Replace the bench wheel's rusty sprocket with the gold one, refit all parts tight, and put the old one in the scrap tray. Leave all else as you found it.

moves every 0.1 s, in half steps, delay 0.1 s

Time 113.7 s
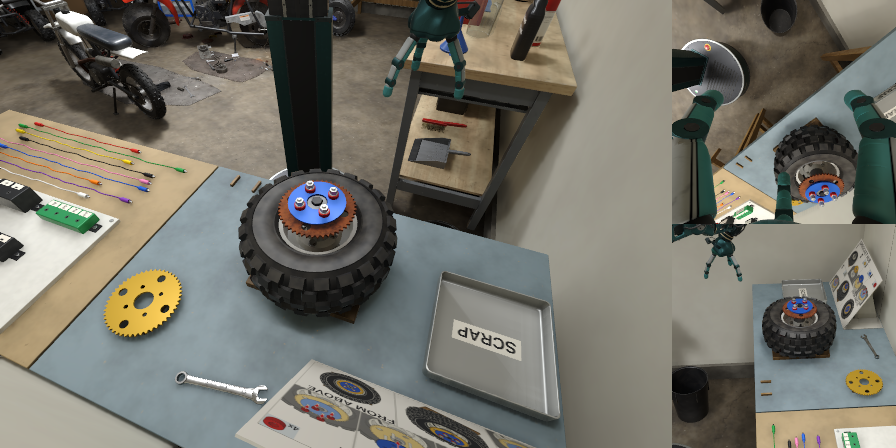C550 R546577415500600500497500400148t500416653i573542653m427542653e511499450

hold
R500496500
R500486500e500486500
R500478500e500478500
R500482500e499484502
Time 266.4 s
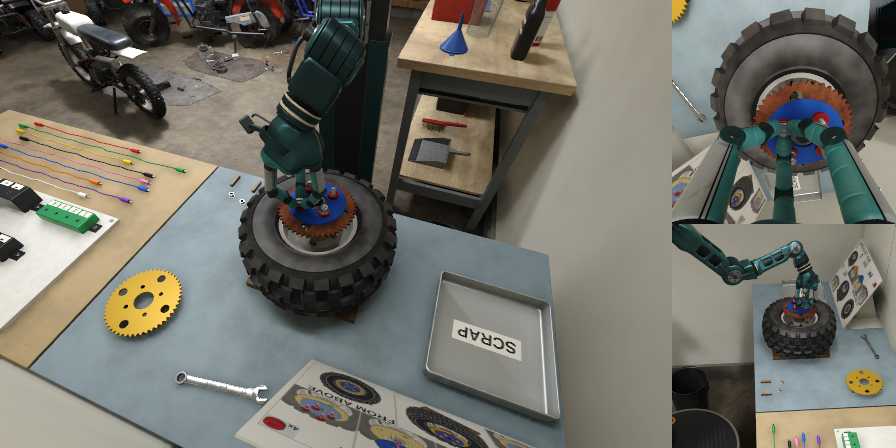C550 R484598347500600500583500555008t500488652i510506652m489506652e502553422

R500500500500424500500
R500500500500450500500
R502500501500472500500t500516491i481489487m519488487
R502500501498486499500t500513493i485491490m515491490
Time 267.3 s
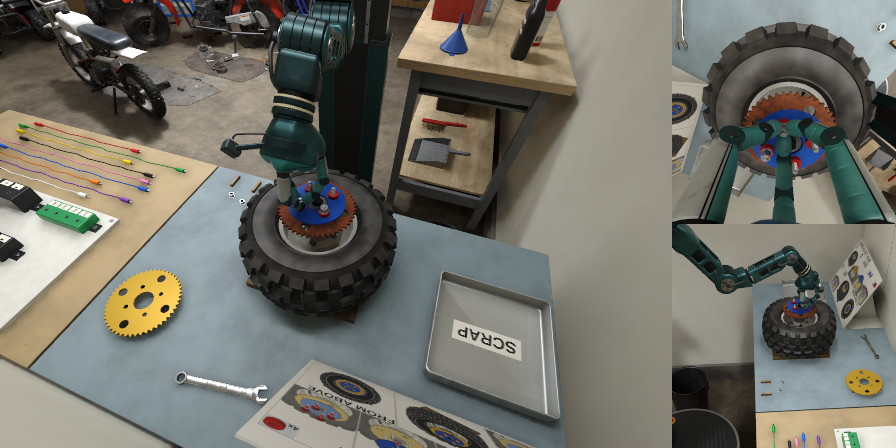C550 R484598347500600499533501594008t500488652i510506652m489506652e498557428

R502498501500504500500t500504499i496497498m504497498
R502498501500510500500t500499500i501500500m499500500
R500500500500520500500t500499500i501501500m499501500
R500500500500536500500t500499499i501501499m499501499
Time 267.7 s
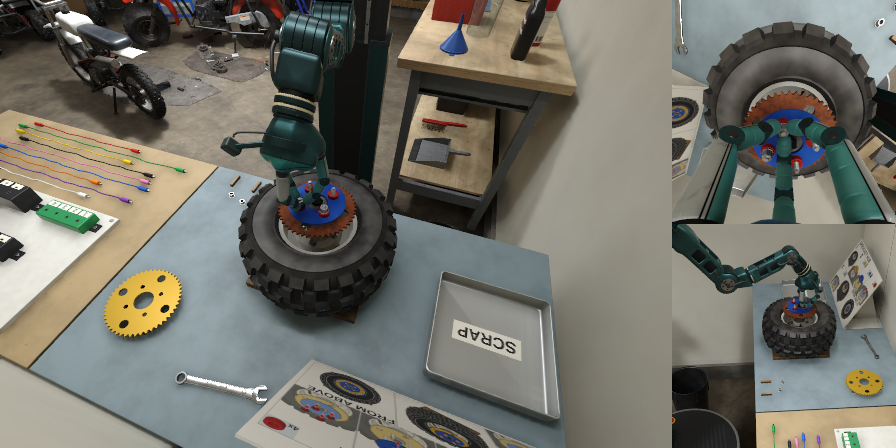C550 R484598347500600499538501592011t500486653i511507652m488507652e498557428

R502500501502566501500t500498500i502501500m498501500
R500500500503592500500t500495500i505503500m496502500
R501500498500604500500t500495500m496502501
R501500498500606500500m497502500
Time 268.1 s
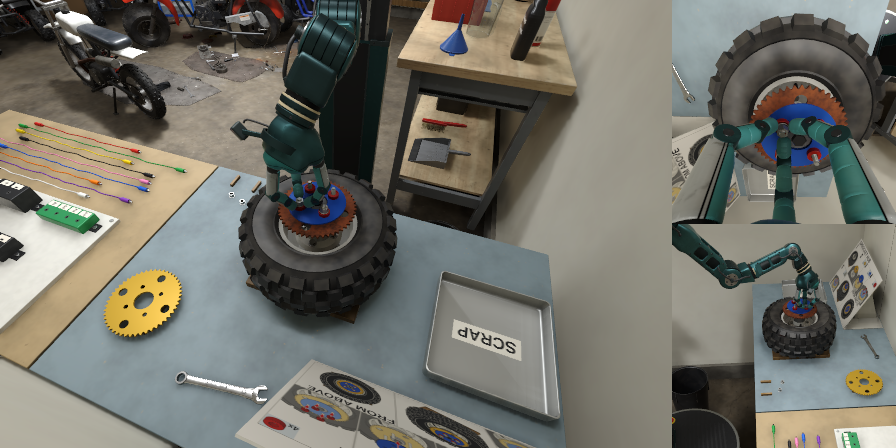C550 R484598348501600500581499558018t500482653i515508652m485508652e501554424

R500500500500606500500t500499500m498501500
R498498499500608500500
R500498497502606501500
R500498497502600501500
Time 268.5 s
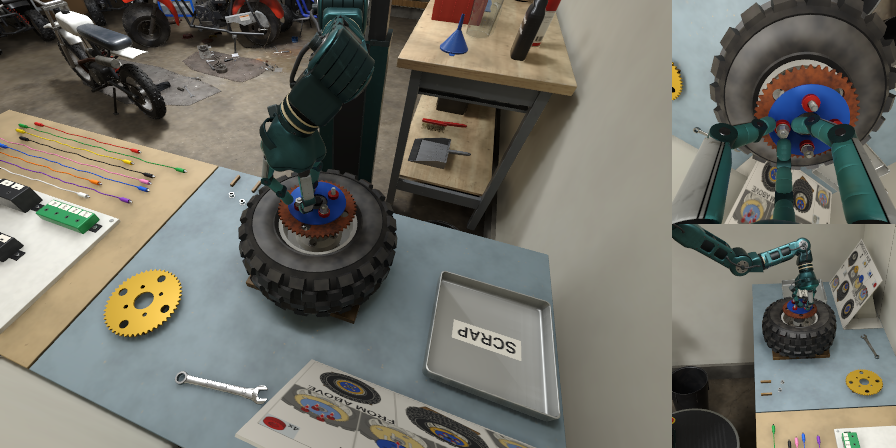C550 R484598347501600499598499481023t500480652i517510652m483510652e503544412

R500498500500578500500
R499498502500552500500
R499500502501528498500
R499500502501514498500
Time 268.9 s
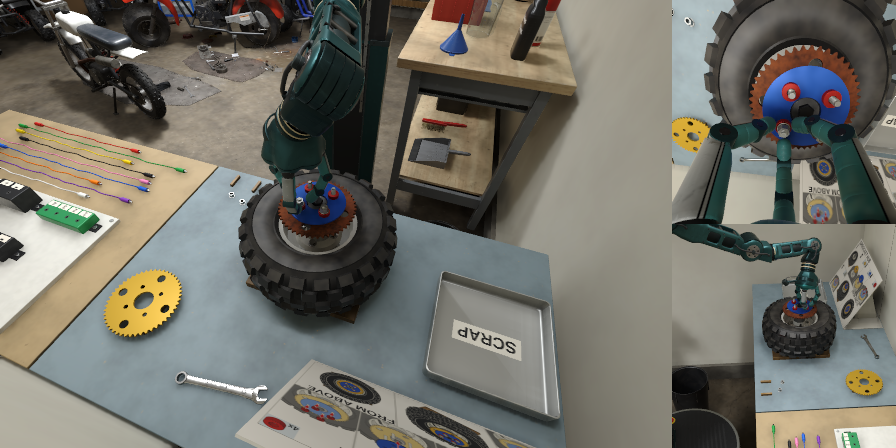C550 R484598347500600499575500434023t500480652i517510652m483510652e501529402

hold
hold
hold
hold
R500500500500498500500t500503500i498499500m502499500
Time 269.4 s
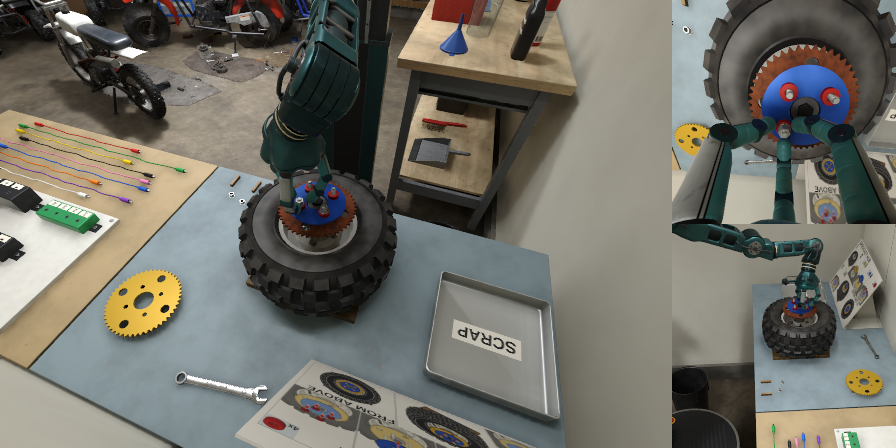C550 R484598347500600500573500432023t500480652i517510652m483510652e500526400

R500500500500496500500t500505500i496498500m504498500
R500500500500494500500t500505500
Rt500505500i496498500m504498500
R502500501500496500500t500505500i496498500m504498500
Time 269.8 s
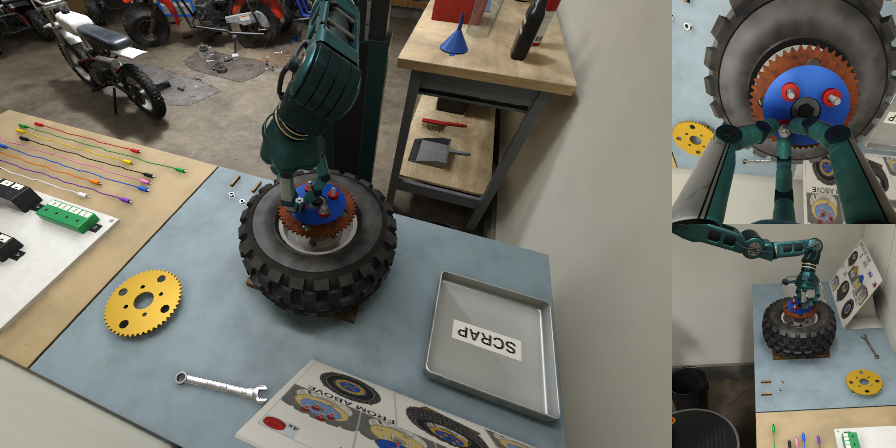C550 R484598347500600500575500434015t500485652i514508652m486508652e500527400

R501500498500494500500t500505500i496498500m504498500
R500500500500488500500t500503498i497498498m504498498
R500500500500474500500t500510494i488493492m513492492
R501500498500440500500t500516490i480488486m521488485
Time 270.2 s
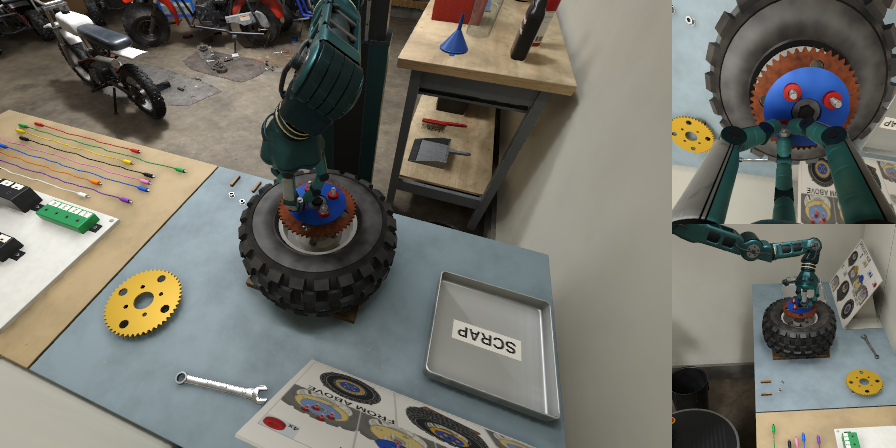C550 R484598348500600500580500440011t500488653i512507652m488507653e501529401

R501500498500408500500t500513493i484491490m517490489
R502498501497394500500t500513493i484491490
R502498501497392500500t500515492i482489488m518489488
R502498501499390502500t500517490i480488486m521488486
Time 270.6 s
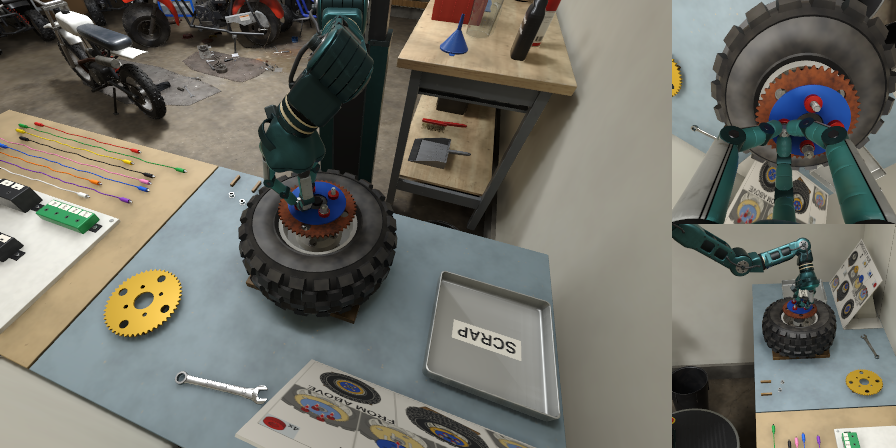C550 R484598347501600500600499504008t500488652i510506651m489506652e503544412

R502500501499390502500t500518490i479488486m522487485
R502500501500390500500
R502498501500396500500
R502498501498420499500
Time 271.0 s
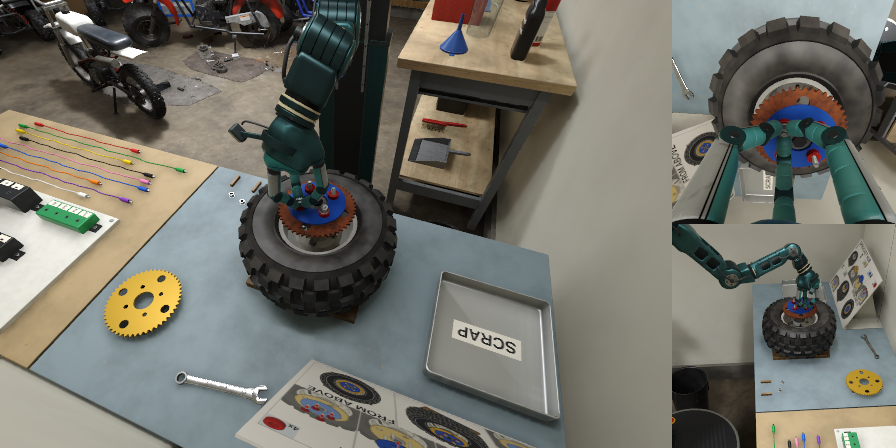C550 R484598347500600500564500577007t500489652i510506651m489506652e501554424

R502498501498450499500
R502498501498472499500
R502498501498486499500t500512493i485491491m515491490
Ri486491491
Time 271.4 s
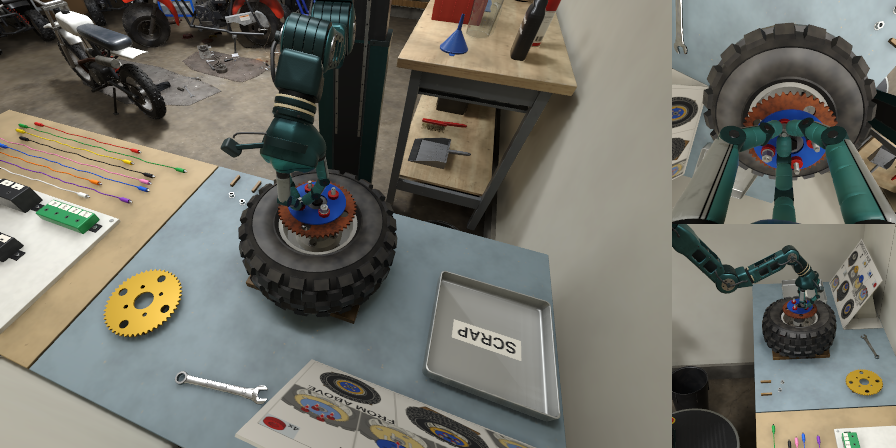C550 R484598347499600499534501594007t500489652i510506651m489506652e498557428

Rm515491491
hold
hold
R502498501500502500500t500506497i493495496m508495496
R502498501500508500500t500499500i499500500m501500500
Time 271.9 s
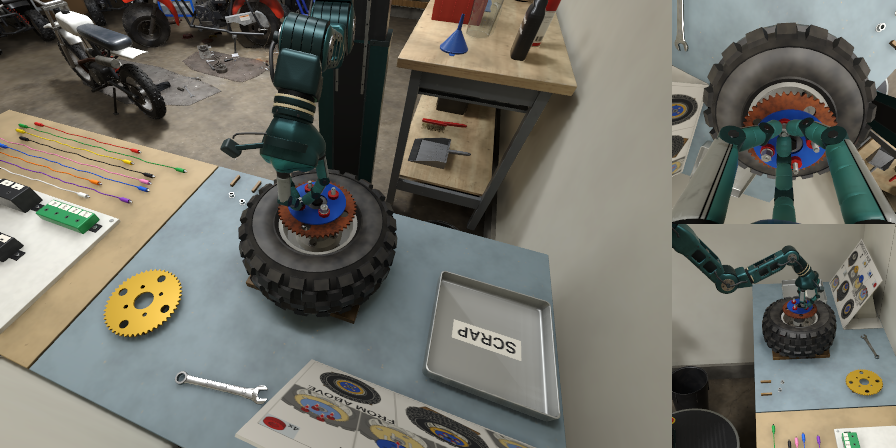C550 R484598347500600499533501594008t500488652i511506651m489506652e498557428

R502498501500520500500i501500500m499500500
R502498501500536500500t500499500i501501500m499501500
R502500501501566498500t500499499i502501499m498501499
R500502500501594498500t500498499i502501499m498501499
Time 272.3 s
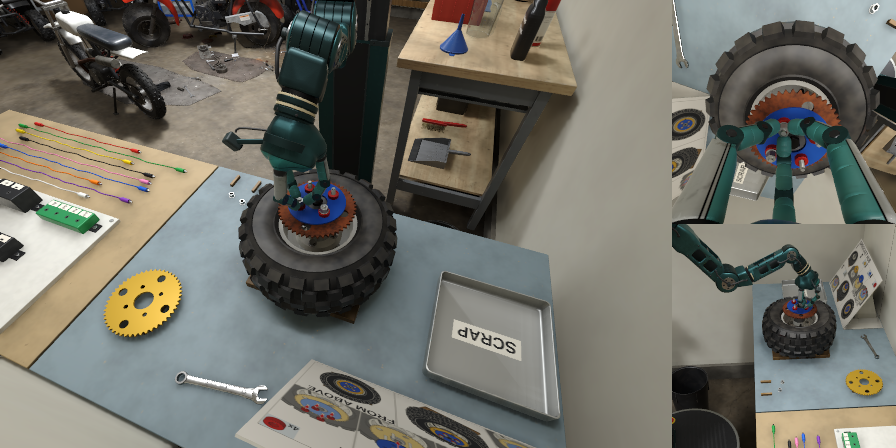C550 R484598347500600499553501585012t500485652i512507652m488507652e499556427

R500500500502604501500t500495500i504502500m496502500
R500500500502606501500t500495500i504502501m496502501
R501500498500608500500
R501498498500606500500t500499501i502501501
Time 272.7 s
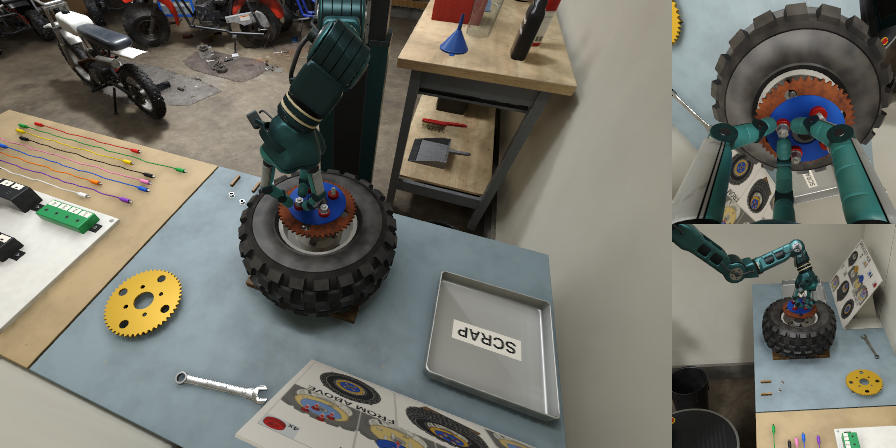C550 R484598348500600500598500521021t500480652i516509652m484509652e502550419

R498498499500606500500
R498498499500602500500t500501500
R498498499500578500500
R500498500502550501500
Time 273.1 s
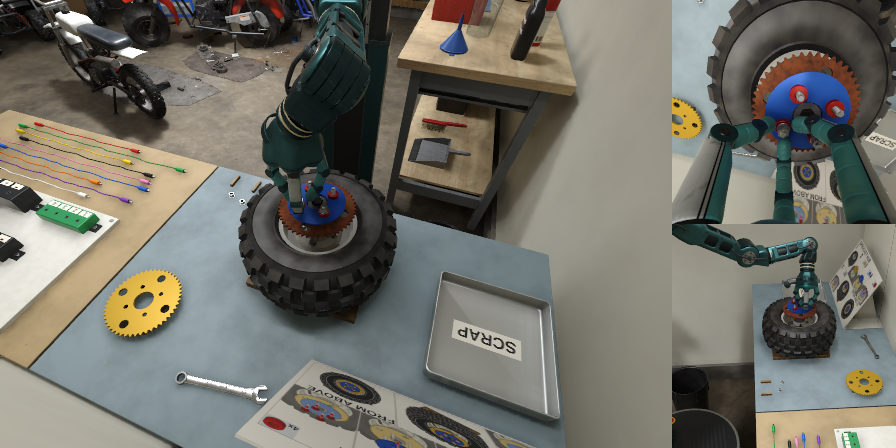C550 R484598347500600499585499447023t500480653i517510652m483510652e502535406

R500500503501528498500
R499500502501514498500
R500500500500506500500
hold
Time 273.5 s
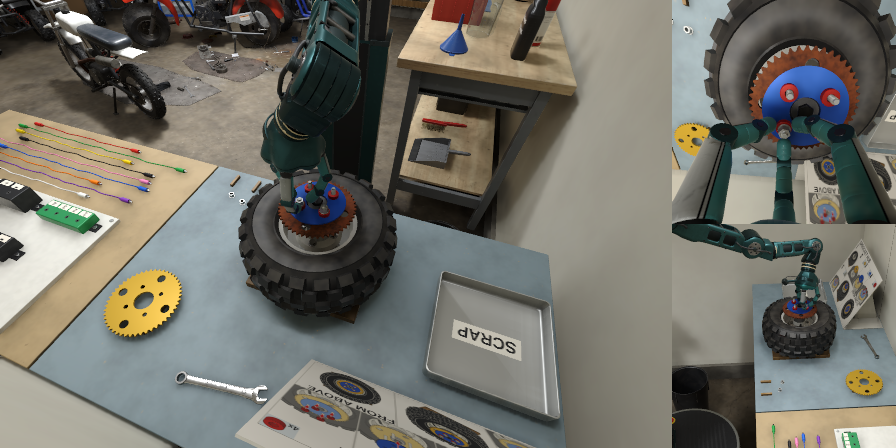C550 R484598348500600500573500432023t500480652i517510652m483510652e500526400

hold
hold
R500500500500498500500t500505500i496498500m504498500
R500500500500496500500
R500500500500494500500t500505500i495497500m504497500
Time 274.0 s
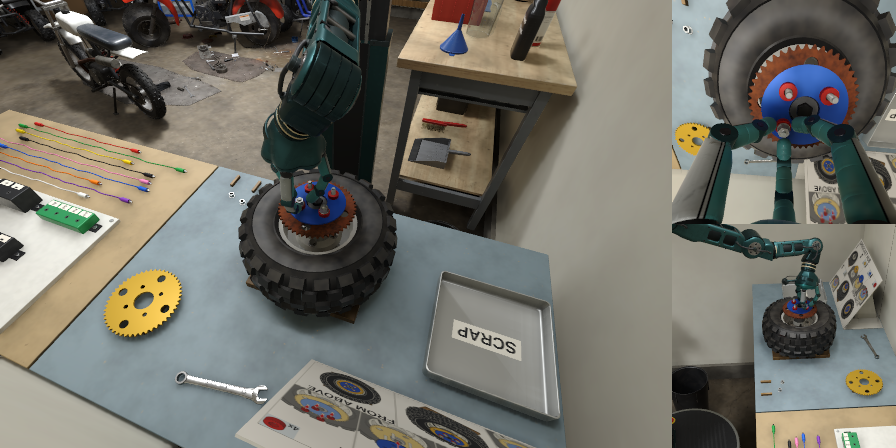C550 R484598347500600500573500432021t500481652i517510653m484509653e500526400

R500500500500494500500t500505500i495497500m504497500
R500500500500496500500t500505500i495497500m505497500
R500500500500494500500t500501500i499499500m501499500
R500502500500488500500t500507496i490494494m510494494
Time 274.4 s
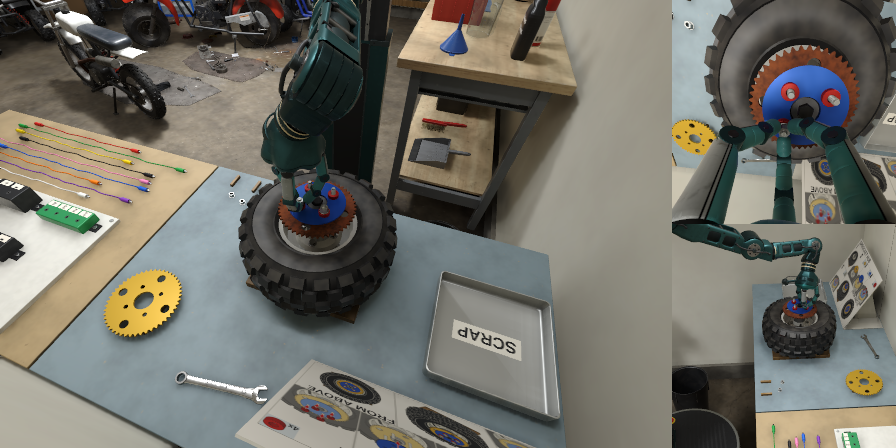C550 R484598347500600500576500435011t500487653i512507653m487507653e501528401

R500502500500476500500t500514492i481489487m519489487
R500502500500442500500t500519488i476486482m524486482
R500500500500408500500t500518489i477487483
R502498501500392500500i478487484m522487484
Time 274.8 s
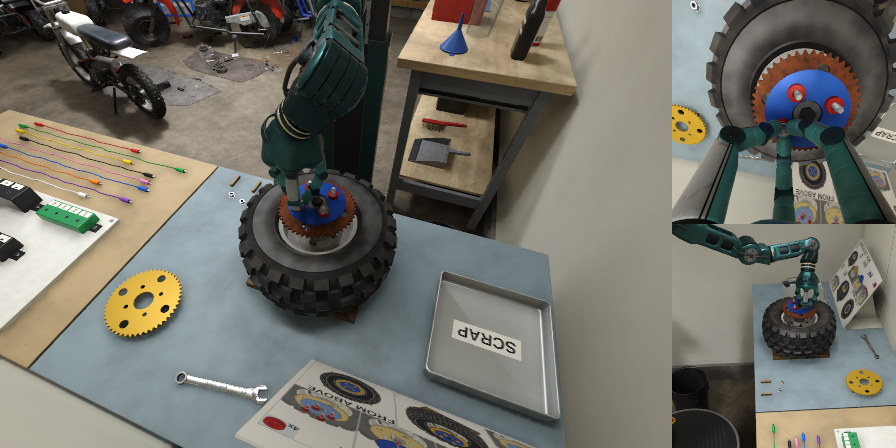C550 R484598347500600500589500455007t500488652i510506652m489506652e502535405

R502498501500390500500t500517490
R502500501499390502500
R502500501497390500500
R502498501498392499500
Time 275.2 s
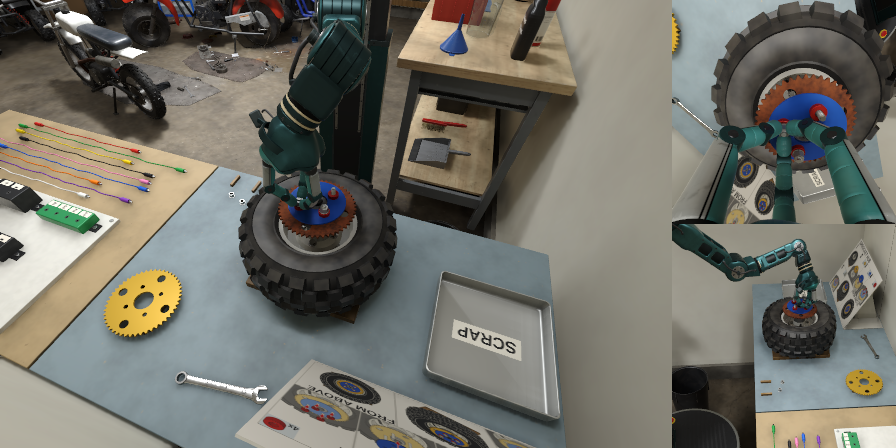C550 R484598347500600500594500535007t500488652i510506652m489506652e502550419

R502498501500396500500
R502500501497420500500
R502498501498450499500
R502498501498472499500
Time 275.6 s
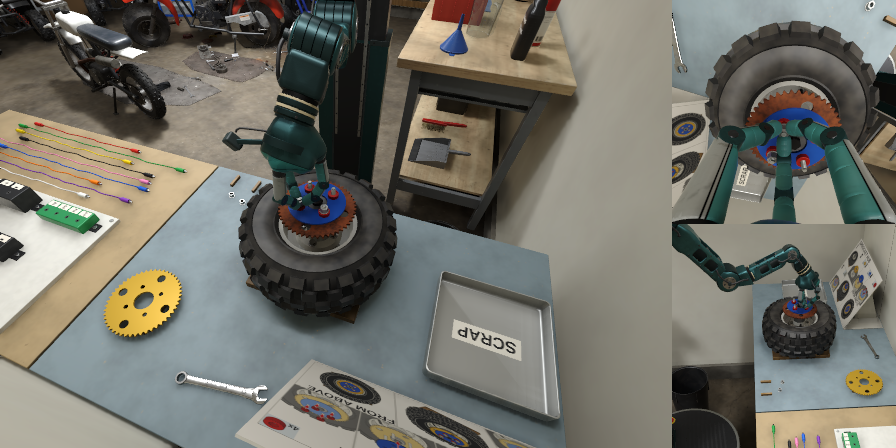C550 R484598347499600500546500589007t500488652i510506652m489506652e499556427

R502500501498486499500
R502498501501494498500
R502498501501498498500
hold
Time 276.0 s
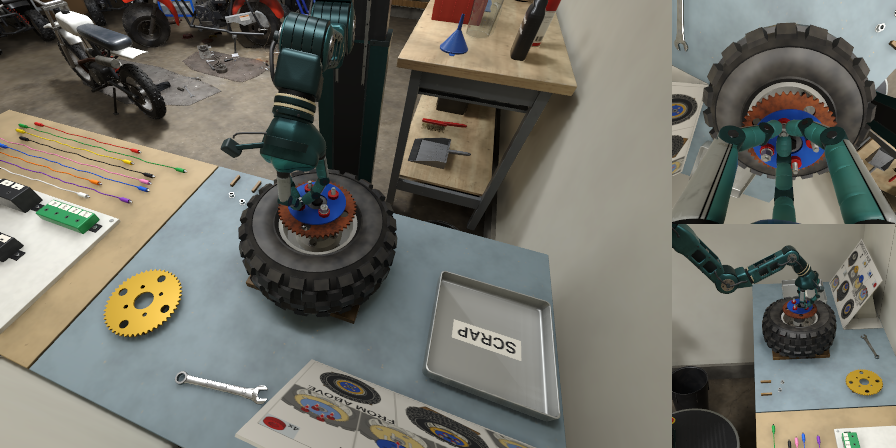C550 R484598347500600500533500594007t500488652i510506652m490506652e498557428

hold
hold
R502498501500504500500t500509495i489493493m511493493
R502498501500510500500t500501500i499500500m501500500
R502498501500520500500t500499500i501500500m499500500
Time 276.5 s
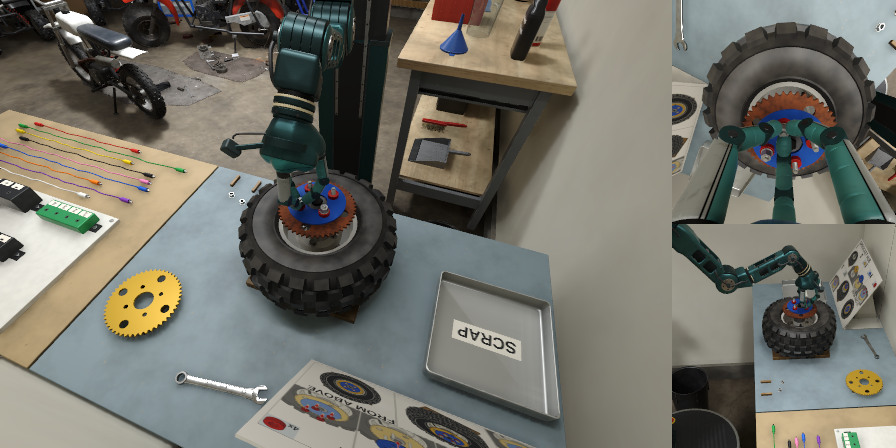C550 R484598347500600500534500594008t500488652i510506652m489506652e498557428

R502498501500536500500t500499500i501501500m499501500
R502500501500566500500t500499499i501501499m498501499
R500502500500592500500t500498499i502501499
R500500500500604500500t500495499i505503500m496502500
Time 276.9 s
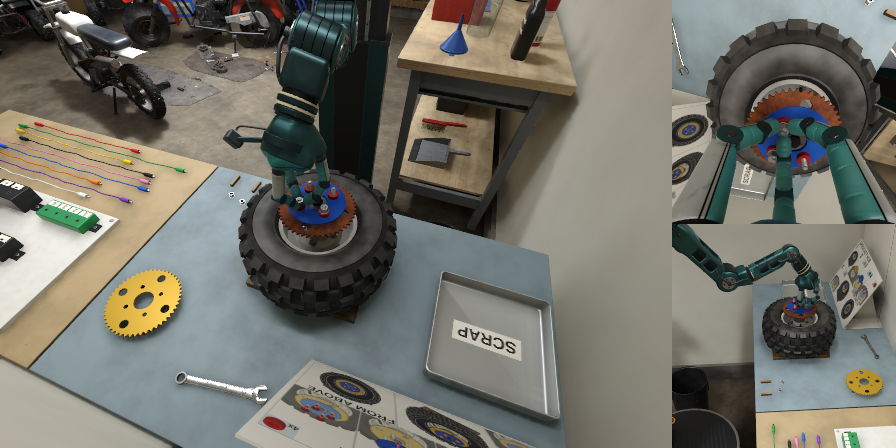C550 R484598348500600499561500580012t500485652i512507652m488507652e500555426

R500500500500608500500t500495500m496502501
R500500497502608501500
R500498497503606500500t500499501
R500498497500606500500m499501500
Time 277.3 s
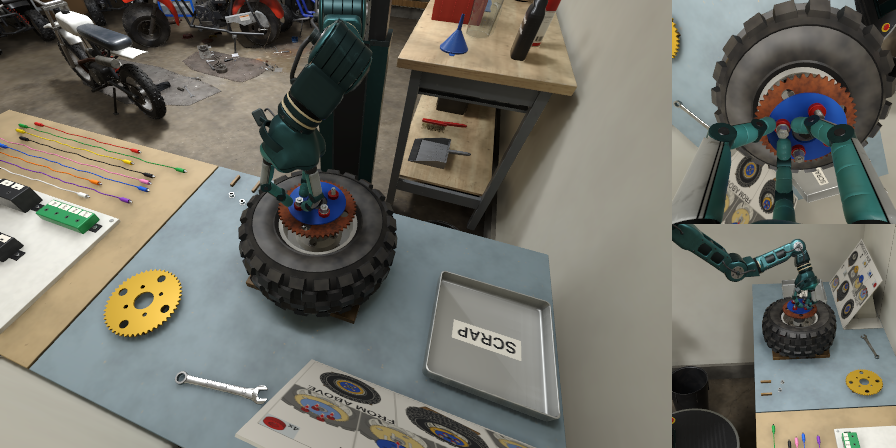C550 R484598348500600499599500511022t500480652i517510652m484509652e503547416

R498498499500602500500
R500498500500578500500
R499498502500550500500
R499500502501528498500
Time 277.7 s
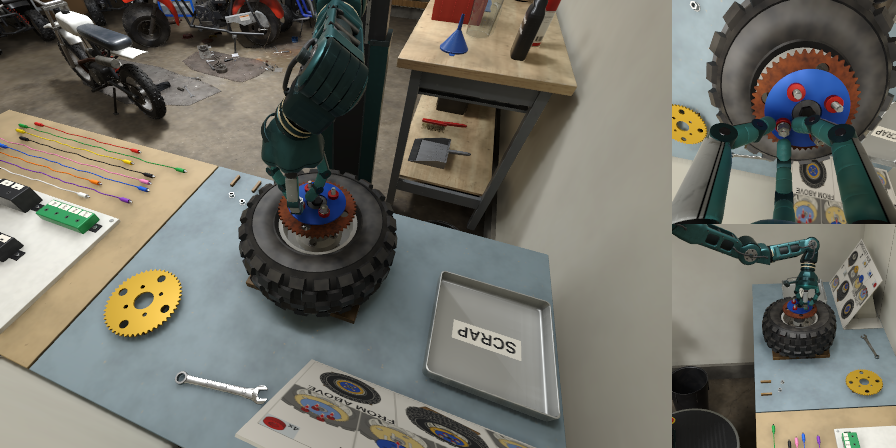C550 R484598347500600499582500443023t500480653i517510652m483510652e501531403

R500500500501514498500
hold
R500500500
hold
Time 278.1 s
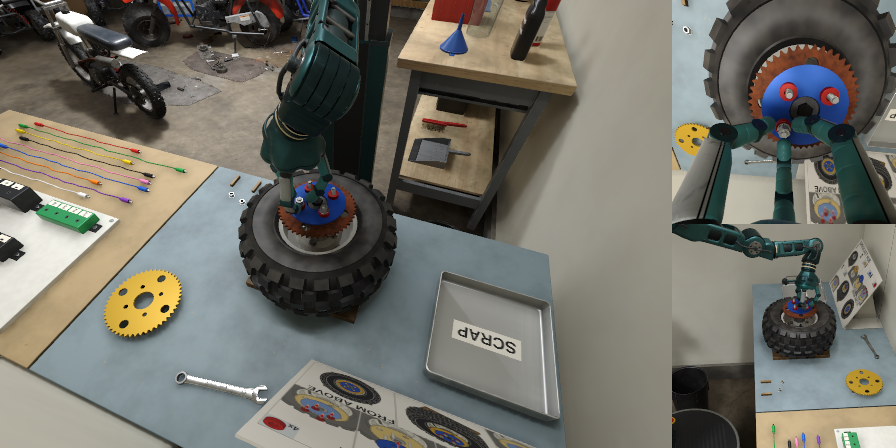C550 R484598347500600500573500431023t500480653i517510652m483510652e500525400

hold
R500500500500498500500t500503500i498499500m502499500
R500500500500496500500t500505500i496498500m504498500
R500500500500496500500t500505500
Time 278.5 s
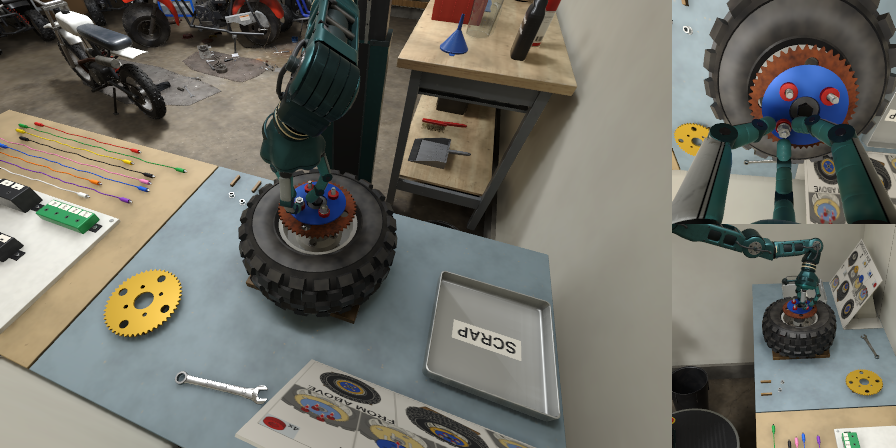C550 R484598347500600500573500432023t500480653i517510652m483510652e500526400

R500500500500496500500t500505500i496498500m504498500
R500500500500494500500t500505500i496498500m504498500
R500500500500494500500t500505500i496498500m504498500
R502500501500488500500t500503498i496498498m504498498
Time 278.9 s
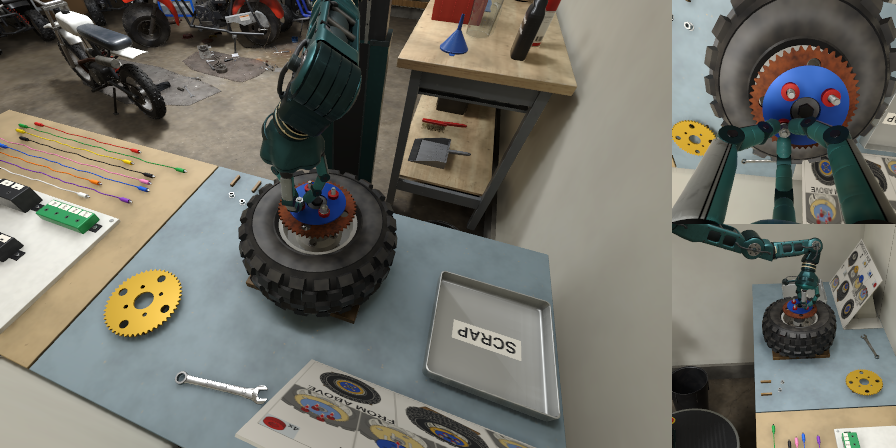C550 R484598347500600500576500435012t500487653i513507652m487507653e500527401

R500500500500474500500t500510494i487493492m513493492
R501502498500442500500t500517490i480488486m521488486
R501500498499408502500t500518489i478487484m523487483
R502498501499394502500m522488485
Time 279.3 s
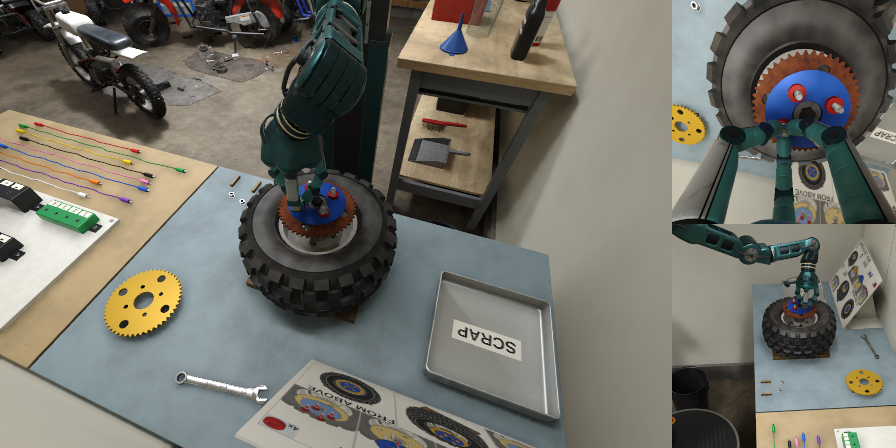C550 R484598347501600500589500455008t500488652i511506651m489506652e502534405

R502498501500390500500
R502498501500390500500
R502498501498392499500
R502498501498392499500
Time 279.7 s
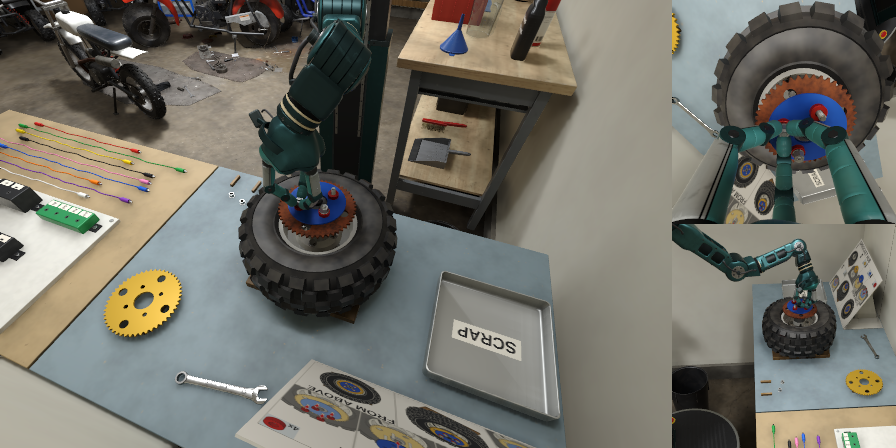C550 R484598347500600501594500535007t500489652i510506651m489506651e502550419

R502498501497394500500
R502498501497420500500
R502498501498450499500
R502498501498472499500
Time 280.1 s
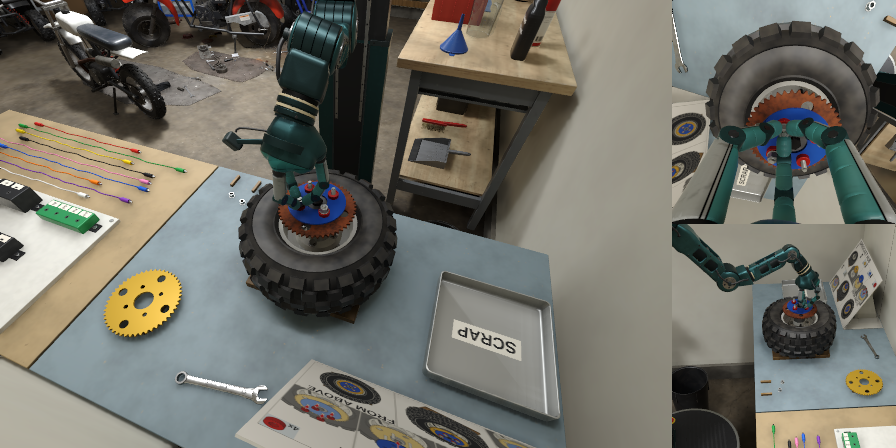C550 R484598347499600500546500589007t500488652i510506651m489506651e499556427

R502498501498486499500
hold
R502498501501498498500
hold
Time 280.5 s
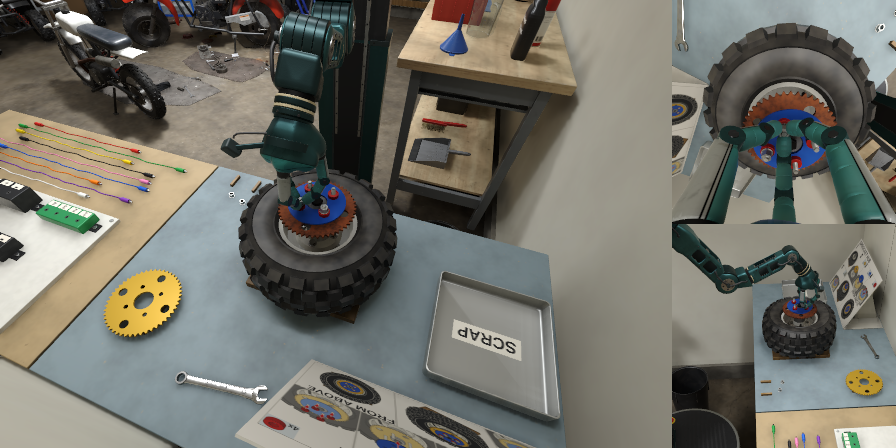C550 R484598347500600499533501594007t500489652i510506651m489506651e498557428

hold
R502498501500504500500t500513493i484490490m516490490
R502498501500510500500t500505498i494497497m506497497
R502498501500522500500t500499500i501500500m499500500
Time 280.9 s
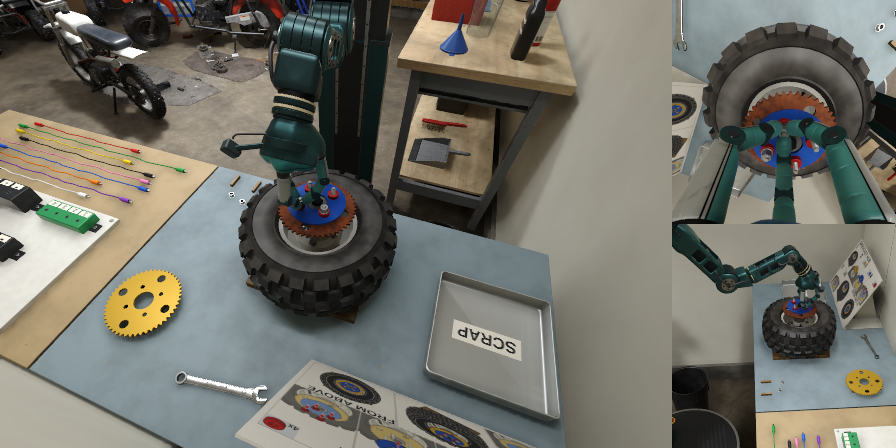C550 R484598347500600500534500594007t500488652i510506651m489506651e498556428

R502498501500536500500t500499500
R500500503500564500500t500499499i501501499m499501499
R502500501500592500500t500499499i502501499m498501499
R501500498500604500500t500496499i504502500m496502500
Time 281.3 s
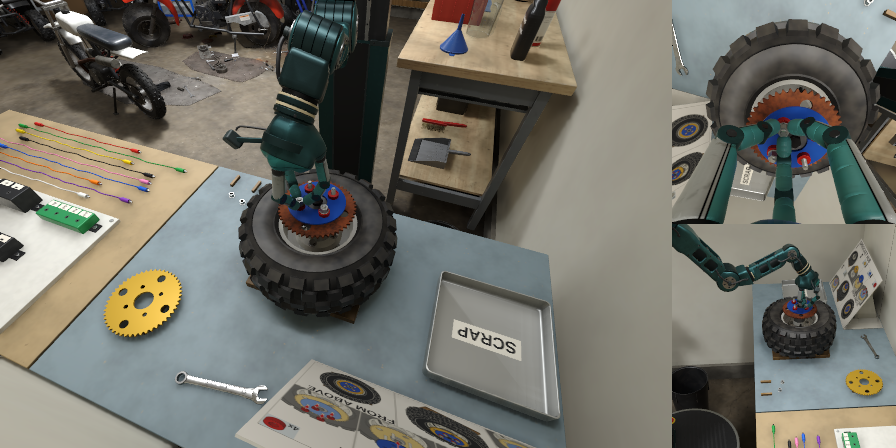C550 R484598348500600500560500580012t500485652i512507651m488507652e500555426

R500500500500608500500t500495500i504503501m496503501
R500498500502608501500
R500498497502606501500
R500500497500606500500i501501501
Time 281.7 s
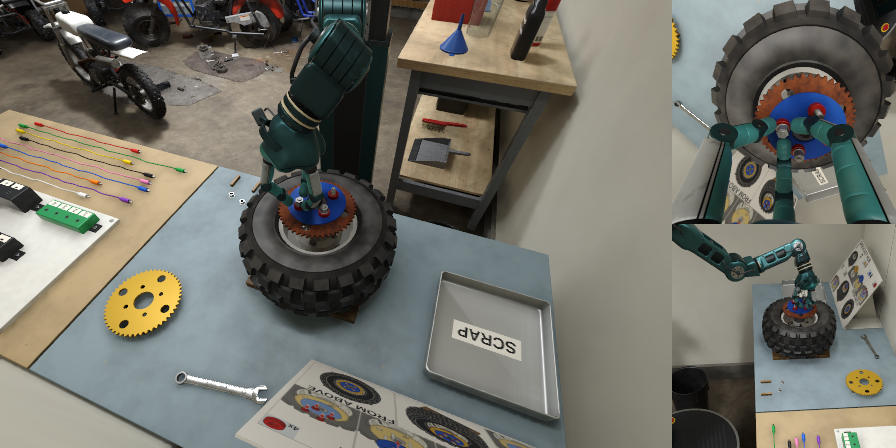C550 R484598348500600500599500511021t500480652i516509652m484509652e503547416

R498500499500602500500
R500498500500578500500
R499498502500550500500
R499498502501528498500
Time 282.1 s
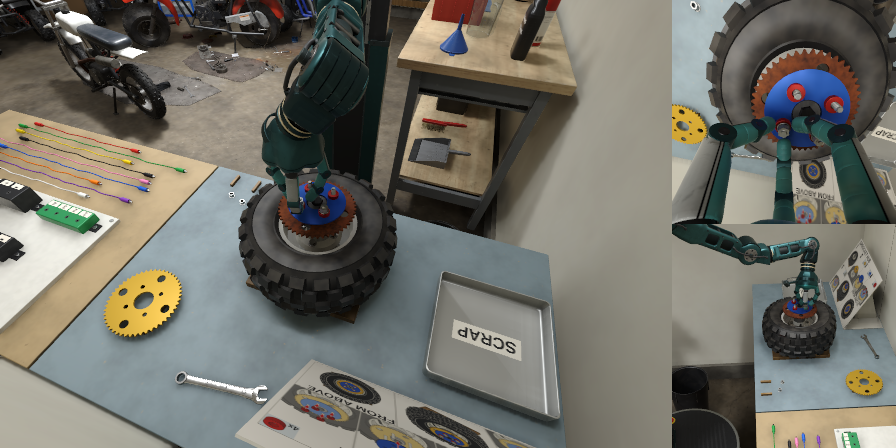C550 R484598347500600499582500443023t500479652i517510653m483510652e501531403

R500498500501514498500
hold
hold
R500500500500500500500
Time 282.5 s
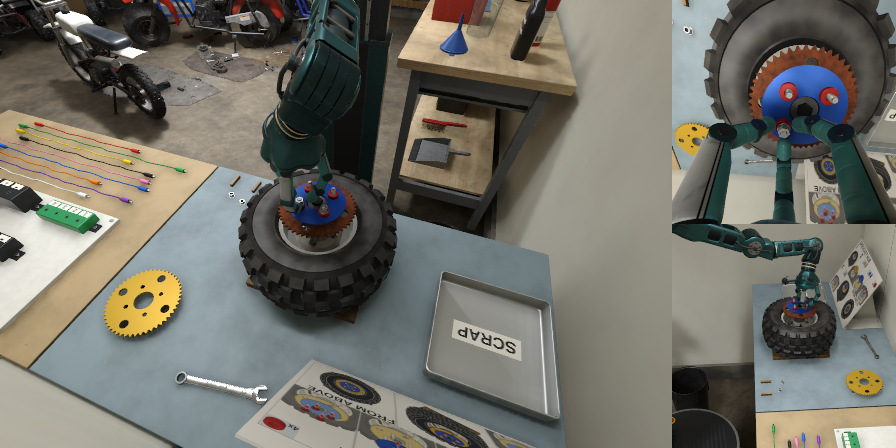C550 R484598347500600500573500432023t500479652i517510653m483510652e500526400

hold
Rt500502500i497498500m502499500
R500500500500498500500t500505500i495497500m503498500
R500500500500496500500m504498500
R500500500500496500500t500505500i495497499m504498500
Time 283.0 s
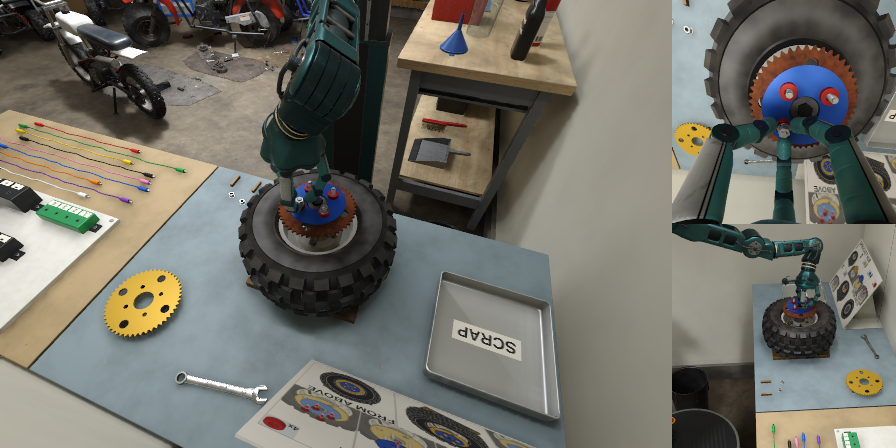C550 R484598347500600500574500432017t500483652i514508653m485509652e500526400

R500500500500496500500t500505500i495497499m504498500
R500500500500494500500t500504500i499500500m502499500
R500500500500494500500t500501499i498499499
R500502500500488500500t500507496i489494494m510494494
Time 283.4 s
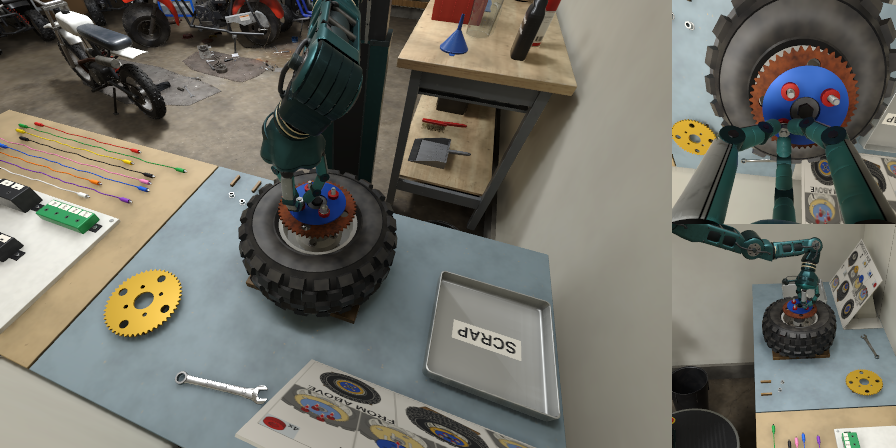C550 R484598347500600500576500435012t500487653i512507653m487507653e501527401

R500502500500474500500t500514492i480489487m519489488
R500500500500440500500t500518490i476486483m524486483
R500500500500408500500m522487484
R500500500499394502500
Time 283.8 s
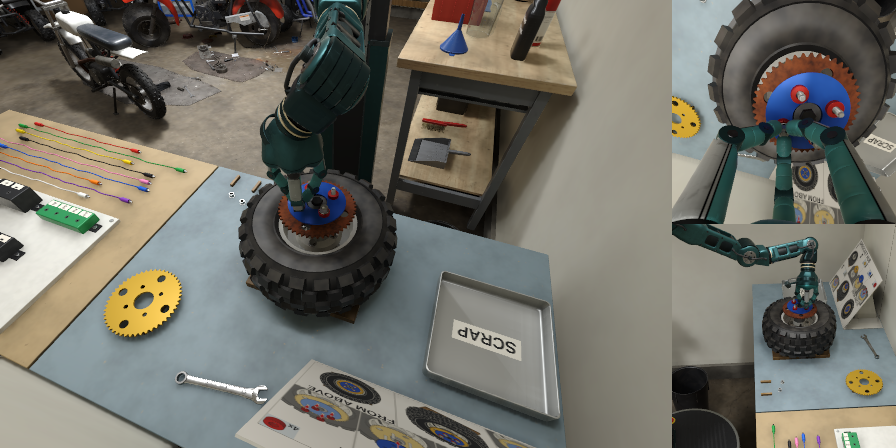C550 R484598347501600500593500464007t500488651i510506652m489506651e502535405

R502500501499392502500i478487484m521488485
R502500501500392500500
R500500500500390500500
R502500501498390499500
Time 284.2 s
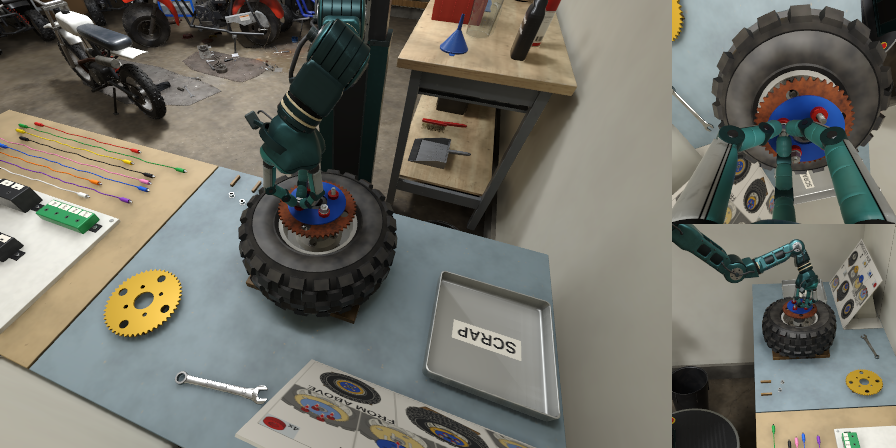C550 R484598347500600501590500544007t500488651i510506652m490506651e503550419

R502500501498396499500
R500500500500420500500
R500500500500450500500
R500500500498472499500
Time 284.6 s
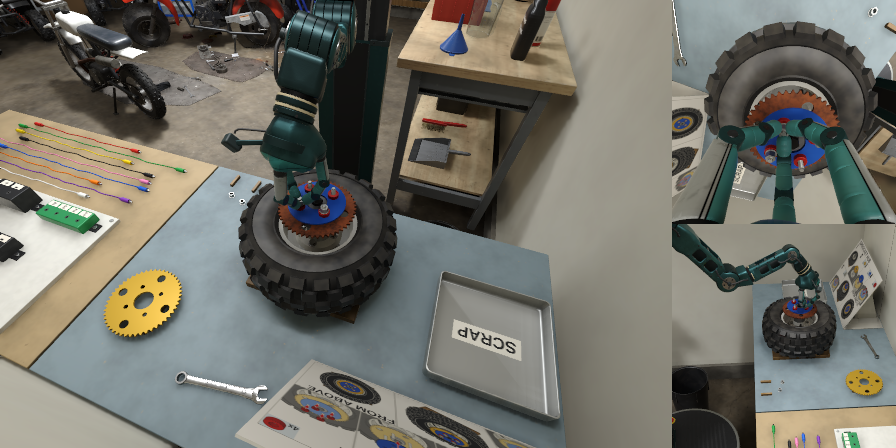C550 R484598347500600500542500591007t500488651i510506652m490506651e499556427

R500500500498486499500
hold
hold
R502498501500504500500t500513493i483490489m516491490
